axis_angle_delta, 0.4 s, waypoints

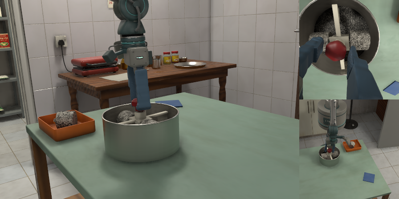R 661 127 898, 1 -1 -100, -12 99 -1, 57. Camera 577 -661 1101, 14 96 -24, 99 -16 -5

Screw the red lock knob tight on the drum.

position: -2.1 -1.5 0.0; rotation: -0.01 0.01 1.00 55.8
